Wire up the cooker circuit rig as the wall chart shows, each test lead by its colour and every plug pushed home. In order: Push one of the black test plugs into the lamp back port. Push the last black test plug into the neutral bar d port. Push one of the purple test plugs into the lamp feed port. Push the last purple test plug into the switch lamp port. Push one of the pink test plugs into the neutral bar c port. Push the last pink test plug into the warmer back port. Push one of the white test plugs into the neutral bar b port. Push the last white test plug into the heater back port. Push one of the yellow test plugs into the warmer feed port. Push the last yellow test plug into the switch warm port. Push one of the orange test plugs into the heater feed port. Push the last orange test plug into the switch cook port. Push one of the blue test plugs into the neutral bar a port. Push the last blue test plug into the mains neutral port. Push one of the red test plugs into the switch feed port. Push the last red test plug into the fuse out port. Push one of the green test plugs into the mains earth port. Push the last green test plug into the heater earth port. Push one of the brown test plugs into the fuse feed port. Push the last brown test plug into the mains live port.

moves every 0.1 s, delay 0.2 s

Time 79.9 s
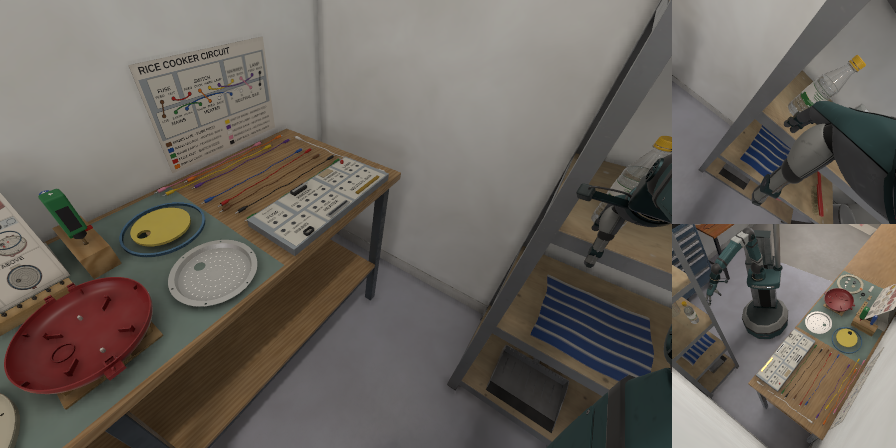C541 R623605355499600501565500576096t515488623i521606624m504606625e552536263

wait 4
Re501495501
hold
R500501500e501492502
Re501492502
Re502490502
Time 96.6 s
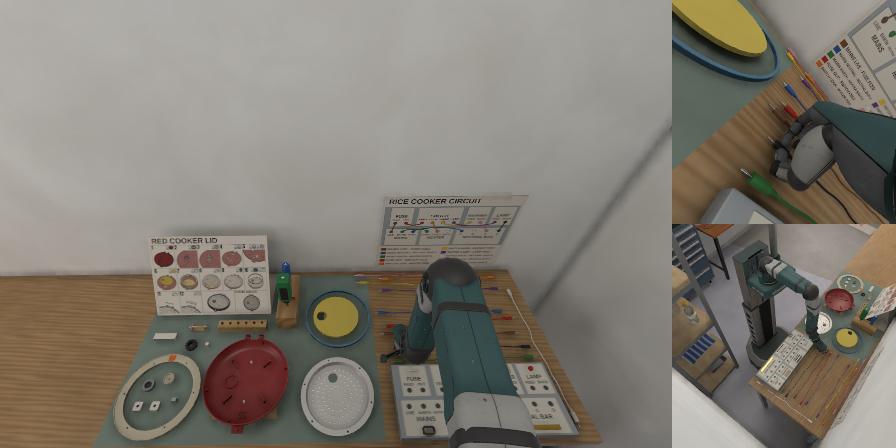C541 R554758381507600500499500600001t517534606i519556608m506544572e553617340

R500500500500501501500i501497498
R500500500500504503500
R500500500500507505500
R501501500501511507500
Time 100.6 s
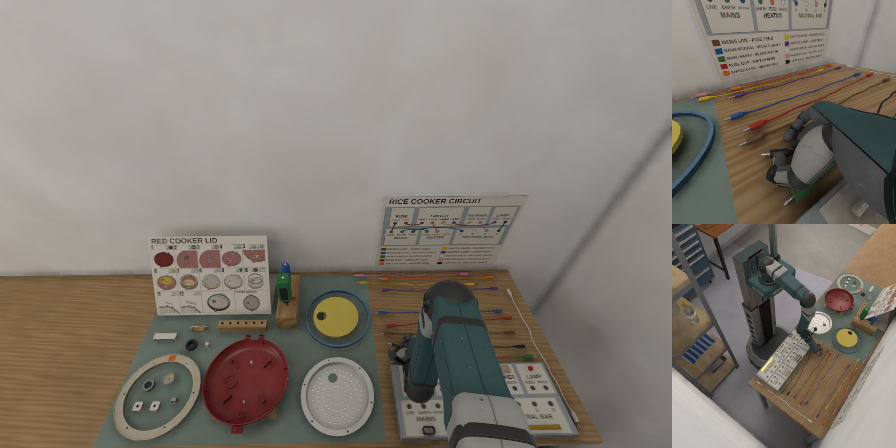C541 R552754382455573552576500565012t518528606i518566608m506543575e556630339

R502493501494490487500
R502494500493489487500
R502495500493489487500
R502495500494489487500
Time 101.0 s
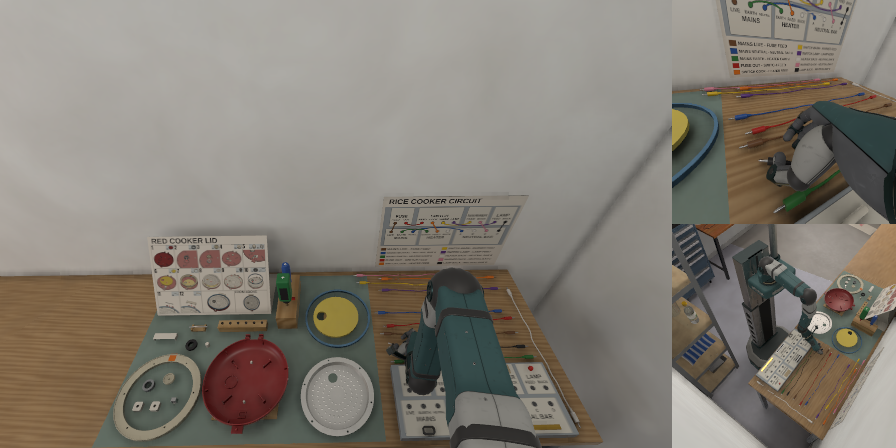C541 R553751381463583541566493575012t518528606i518566608m506543575e556622340

R502495500494489488500
R501496501493488488500
R501496501493488488500
R501495500494488488500
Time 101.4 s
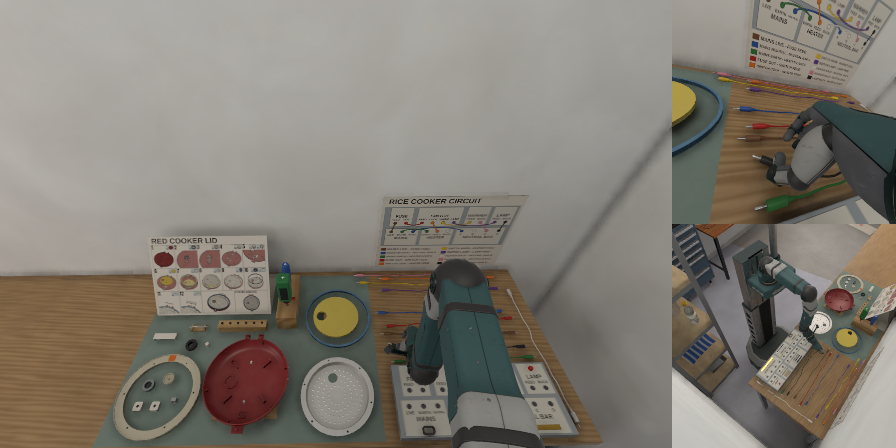C541 R554749381473592527552490585012t518528606i518566608m506543574e557616340

R502495500494488488500
R502496500494487488500
R501496501494487489500
R501496500494487489500
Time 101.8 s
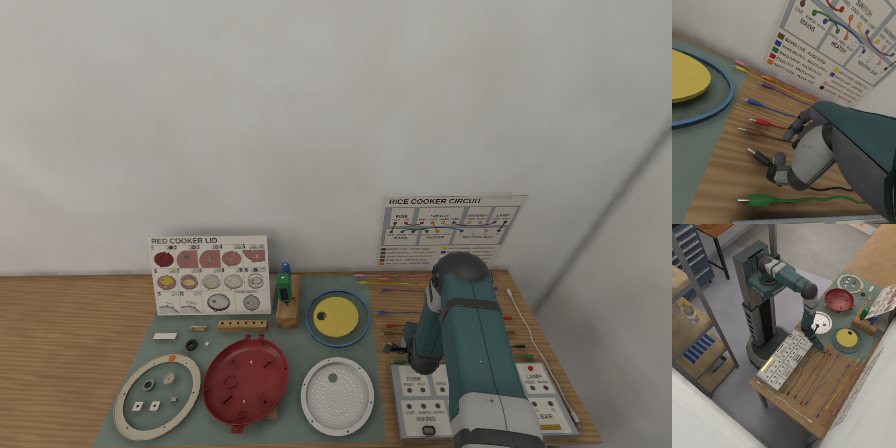C541 R556748381486598515533490594012t518528606i518566608m506543574e556611339

R501496500494487489500
R502497499494487490500
R501496500494488491500
R501497500495489492500
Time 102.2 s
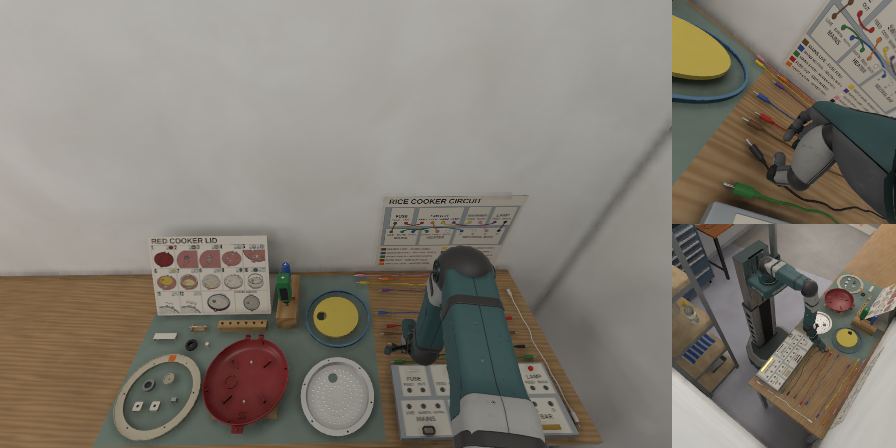C541 R557746380499600505514495599012t518528606i518566608m506543574e556607339

R501498500496491494500
R501499500498494496500
R500499501
hold
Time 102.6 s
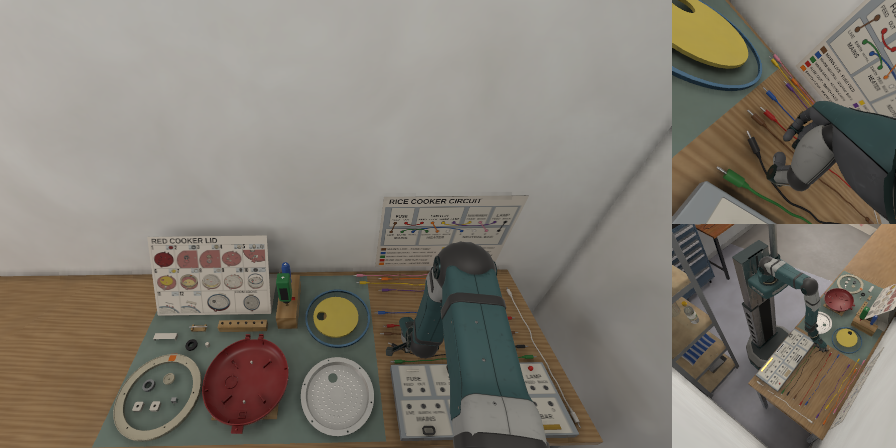C541 R558745380508600500500500600012t518528606i518566608m506543574e555605338

hold
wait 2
R499501499500504503500
R498503499501507506500
R497506500502511508500
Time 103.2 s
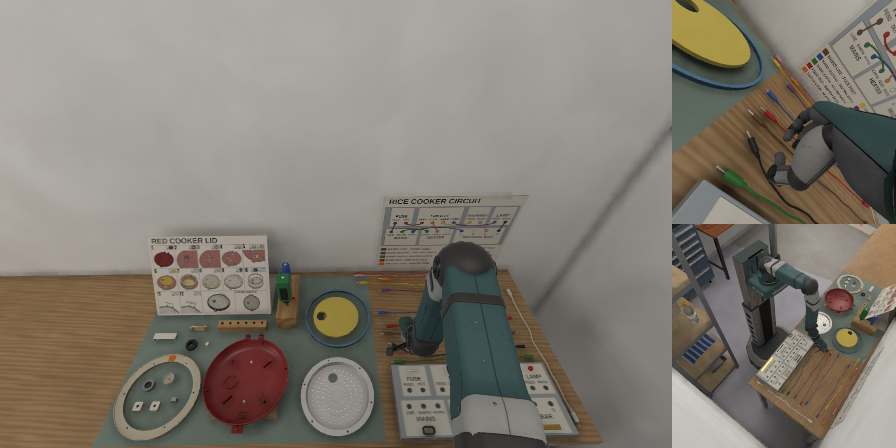C541 R557745380508600500500500600012t518528606i518566608m506543574e555605338

R496507500503513510500
R495508499504514511500
R495508499504514512500
R495507499503514512500
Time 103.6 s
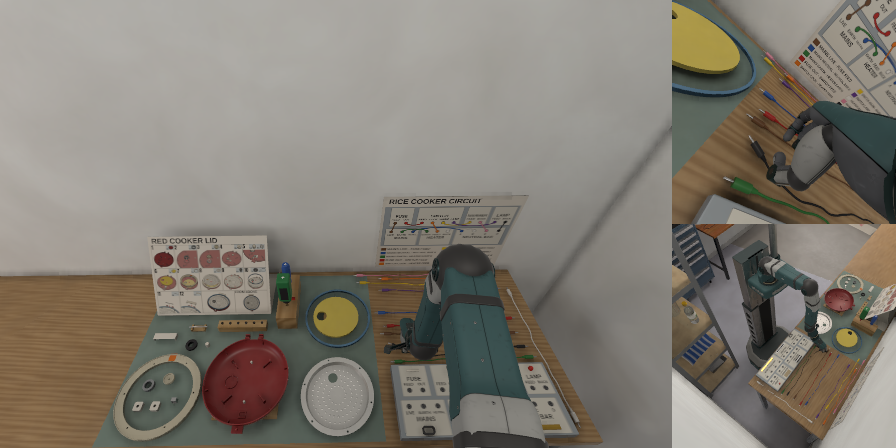C541 R555748380496600503517498598012t518528606i518566608m506543574e555609339

R495508499503514512500
R495508499503514512500
R495509499503514512500
R496512499503511509500
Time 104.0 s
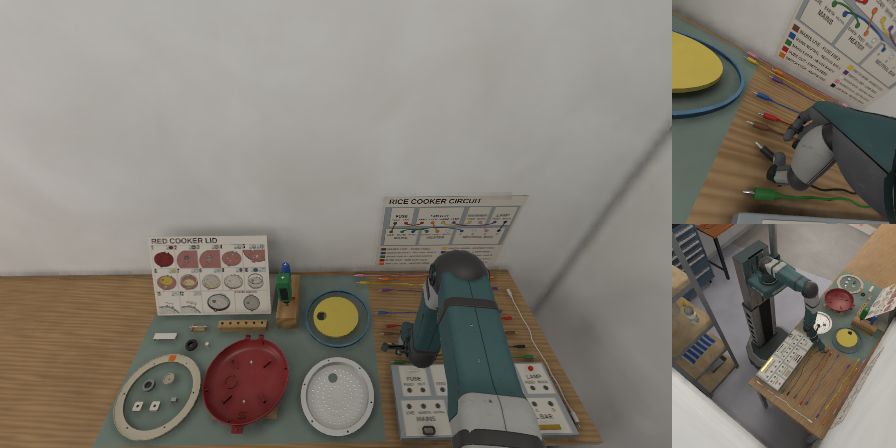C541 R553751380480598510538498593012t518528606i518566608m506543574e555614340

R498516499502507506500
R499515499
R500512500501501501500
hold
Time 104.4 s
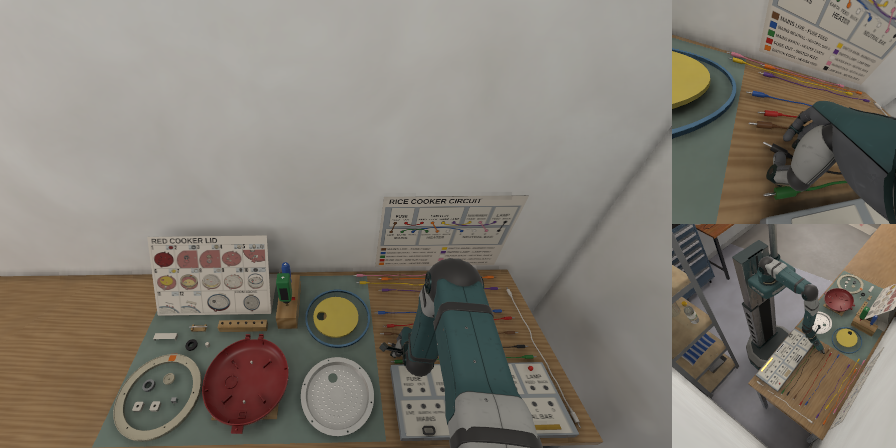C541 R551756380471594517550500587012t518528606i518566608m506543574e554620340

R501502500500500500500
hold
Rt500505500i500495500
R500500500
